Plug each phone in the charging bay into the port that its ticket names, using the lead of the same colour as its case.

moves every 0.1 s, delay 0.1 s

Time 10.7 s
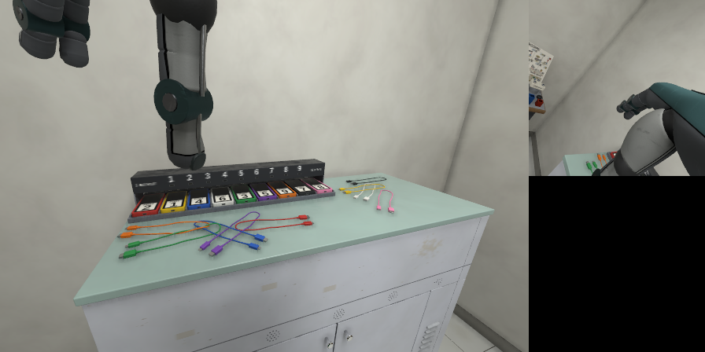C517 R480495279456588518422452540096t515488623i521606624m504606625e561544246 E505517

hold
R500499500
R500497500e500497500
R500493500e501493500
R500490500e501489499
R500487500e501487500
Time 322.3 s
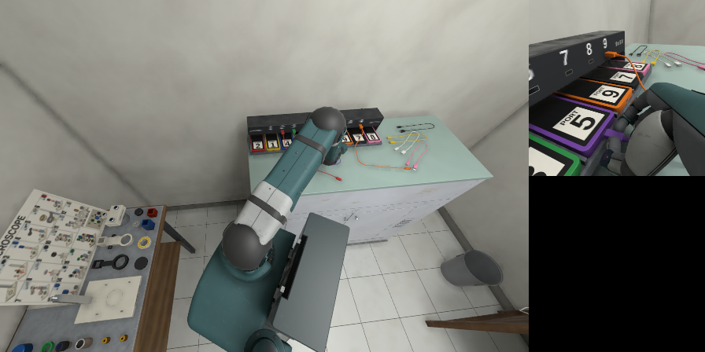C555 R590691431490572569598495520001t518535606i518558608m507545563e539584348 E434555

R499499507500499499500
hold
hold
hold
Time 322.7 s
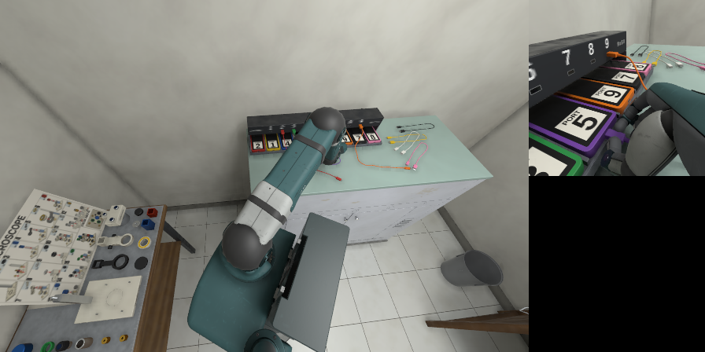C555 R590691432490572568598495520001t517536606i518558608m507545563e538584349 E434555

hold
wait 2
R500499503
R500499501500500500500t502514492i503486492
Rt501505498i501495498
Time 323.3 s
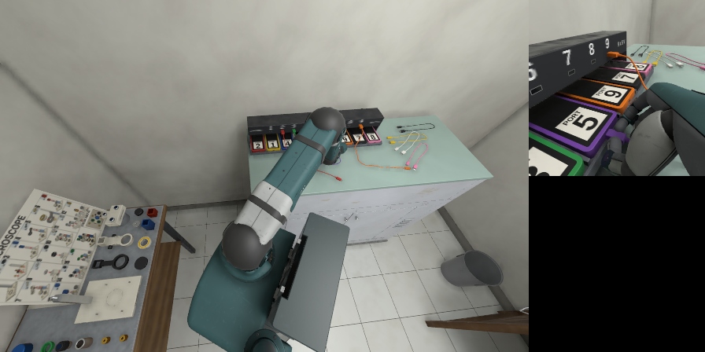C555 R590691431490572568598495520001t517535606i518558608m507545563e539584348 E434555

Rt500499500i500501500
Rt500497500i500503500
Rt499495500i499505500
Rt500492502i499507500m500499505
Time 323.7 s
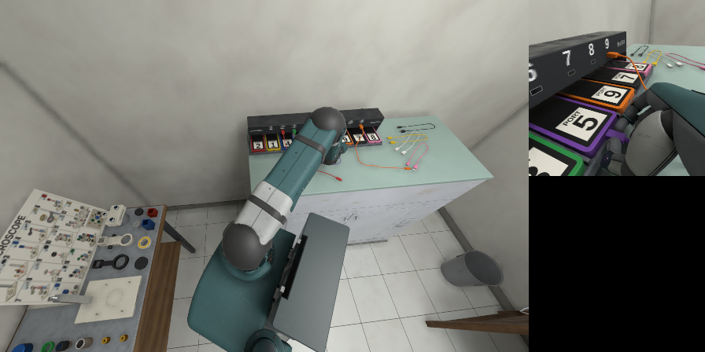C555 R590691431490572569598495520004t517533606i518561608m507545563e539584348 E434555

Rt500495501i499505500m500498507
Rm500499508
R500499499t500500499m500500506
R500495495m500501504
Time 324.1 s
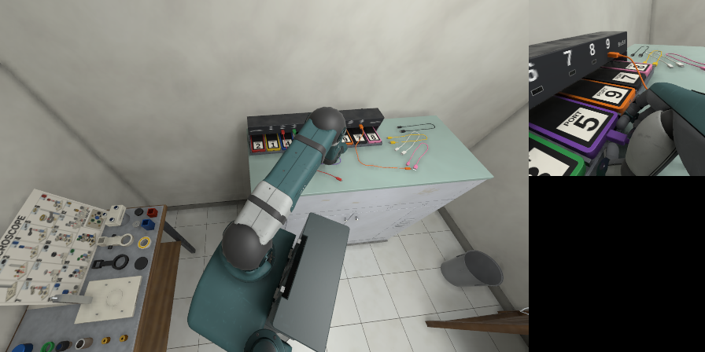C555 R590691431490572568598495520012t517528607i517566608m507543570e539584348 E434555

R501490490500501500500m500500503
R501483486500502500500m500500502
R500480483
R495480476496500499500
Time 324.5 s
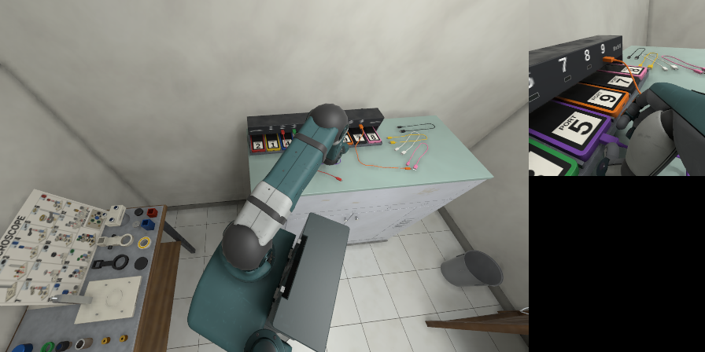C555 R591686427491572569598495519012t517528606i517566608m507543574e538577345 E434555

R487483468493497497500
R476489459488493495500
R468496452484490494500
R464500450482488494500
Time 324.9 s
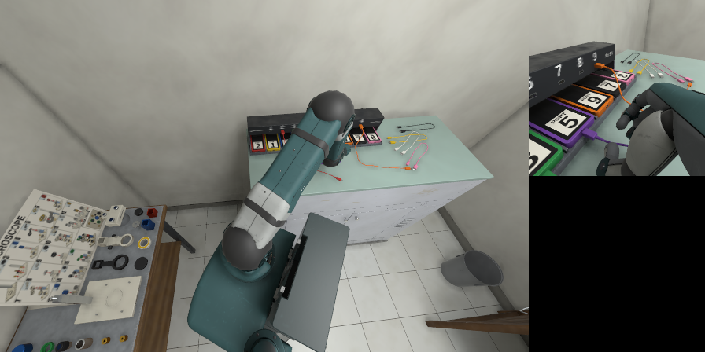C555 R584680411491581558596492525012t517528606i517567608m507543574e534563337 E434555

R463502450482487494500
R463502450482486494500
R463501450483486495500
R462501450483485496500
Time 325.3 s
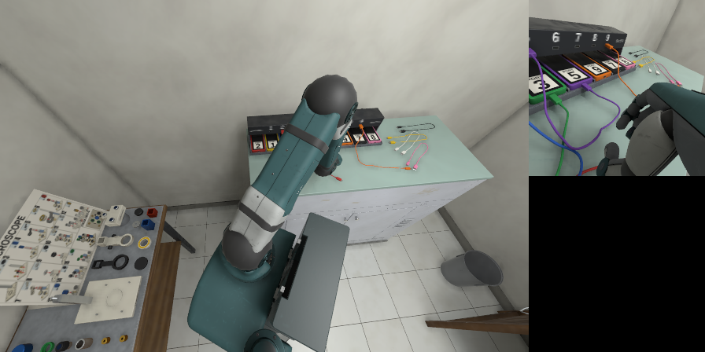C555 R569681389491593535589492545012t517528606i517567608m507543574e528552329 E434555

R464502452483485496500
R470502460486487497500
R478501471490491498500
R488501485494495499500
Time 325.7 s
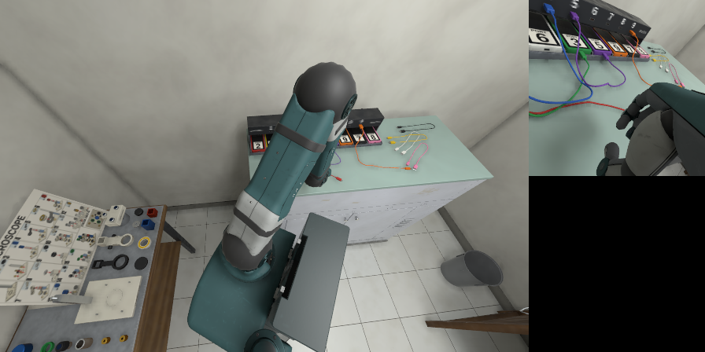C555 R555682370492599513579498562012t517528606i517567608m507543574e524545324 E434555

hold
R499500500
hold
R500500500500500500500 B500500501
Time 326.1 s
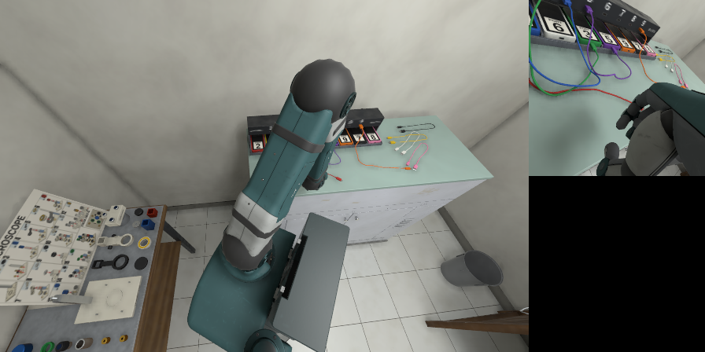C555 R553682367492599510577500564012t517528606i517567608m507543574e523545323 E434555

B499500508
B497500521
R500500500 B495500536
R499500500 B492500550
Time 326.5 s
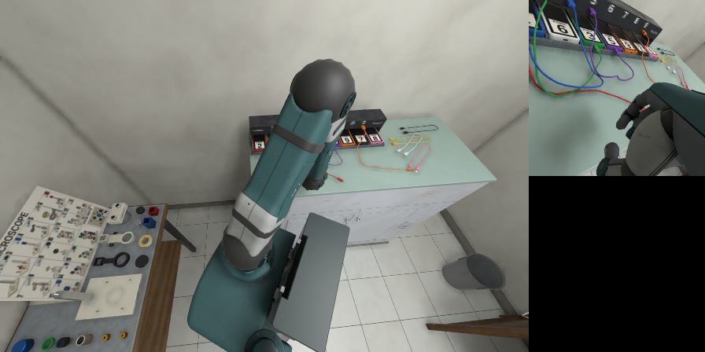C555 R553682367492599510577500564012t517528606i517567608m507543574e523545323 E434555

B491500561
B490499569
B489499574
B488499575
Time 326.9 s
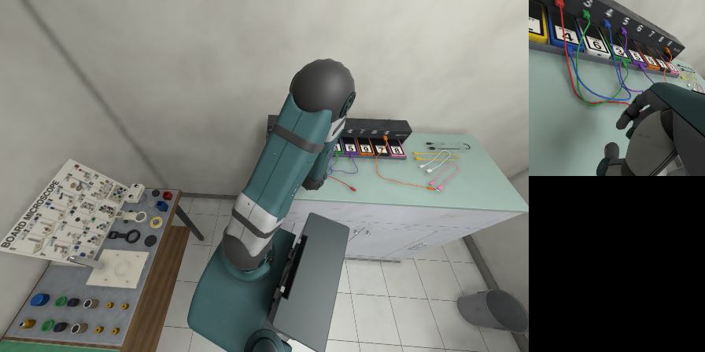C555 R553682367492599510576500564012t517528606i517567608m507543574e522545323 E434555

B489499573
B490499567
B491499558
B493500546
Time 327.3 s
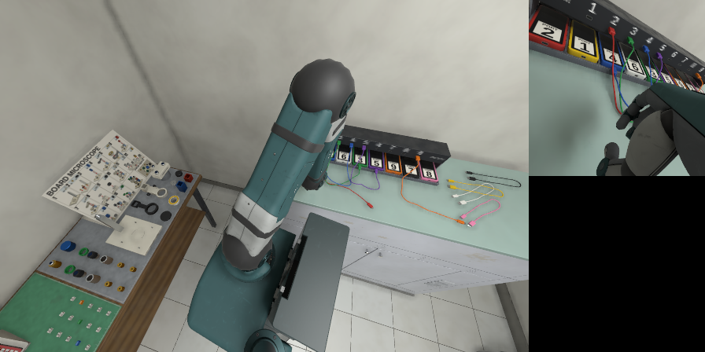C555 R553682367492599510576500564012t517528606i517567608m507543574e522545323 E434555

B495500533
R500500500 B497500518
B496500506
B488500500
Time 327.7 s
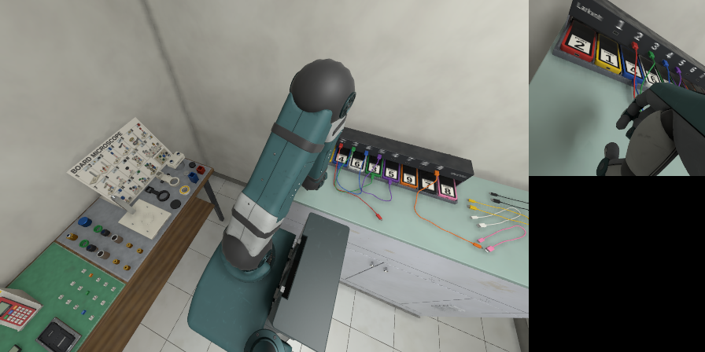C555 R553682367492599510577500564012t517528606i517567608m507543574e523545323 E434555

R501500500 B474500499
B460500499
B449500499
B442500499
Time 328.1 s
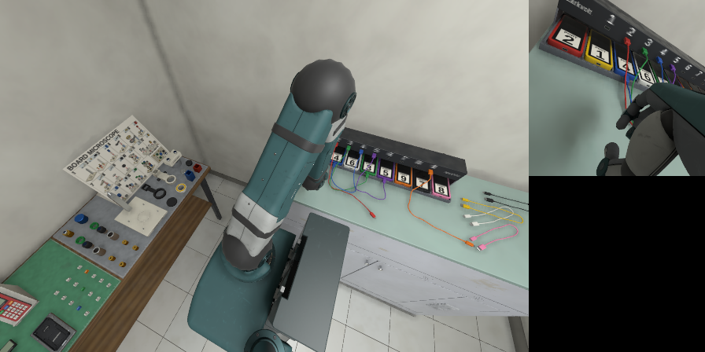C555 R554682367492599510577500564012t517528606i517567608m507543574e526545322 E434555

B438500500
B437500500
B440500500
B446500500
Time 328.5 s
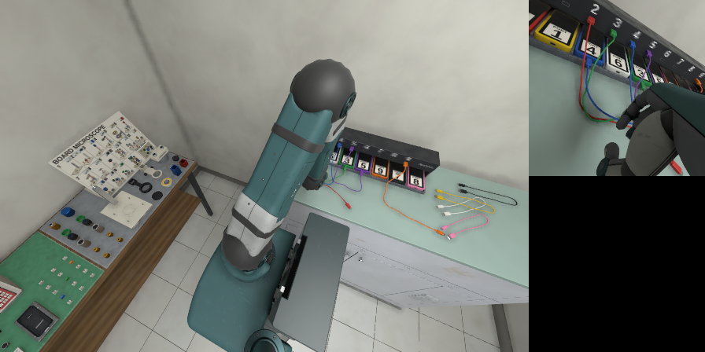C555 R553682367492599510577500564012t517528606i517567608m507543574e526545322 E434555

B456500500
B468500500
B482500499
B494500496
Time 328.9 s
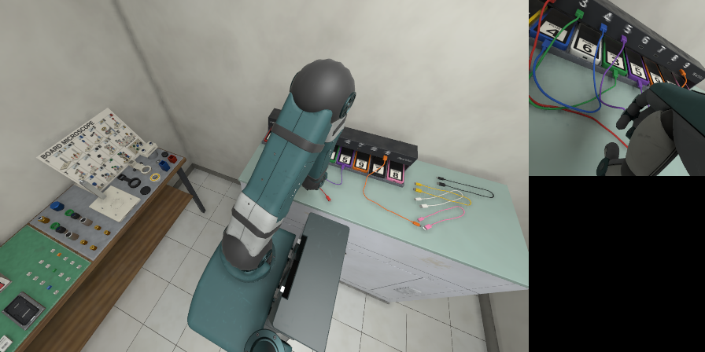C555 R553682367492599510576500564012t517528606i517567608m507543574e523545323 E434555

B502500485
B507500468
R501500499 B509500451
B510499440
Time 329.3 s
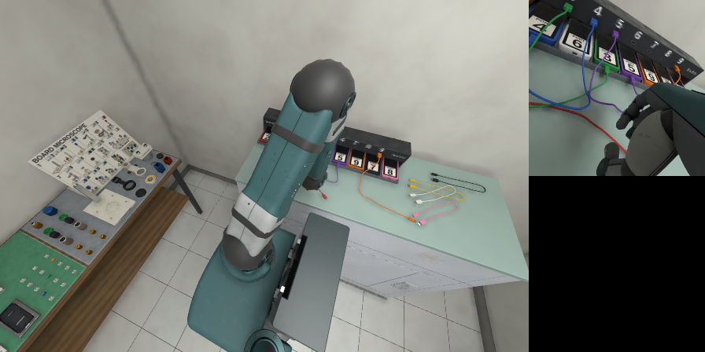C555 R553682367492599510577500564012t517528606i517567608m507543574e524545323 E434555

B511499434
B512499433
B511499438
B509499447
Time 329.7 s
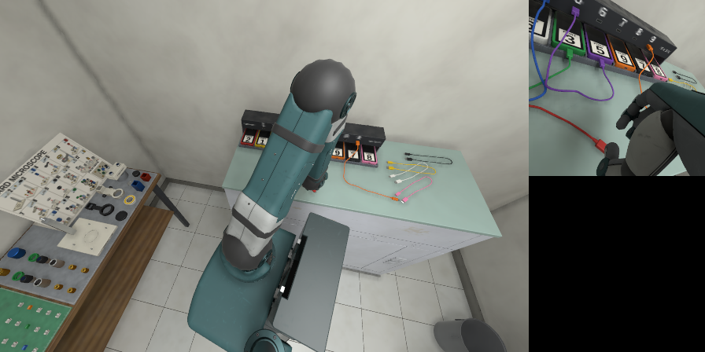C555 R553682367492599510577500564012t517528606i517567608m507543574e524545323 E434555

B507500462
B504500479
hold
R500500500
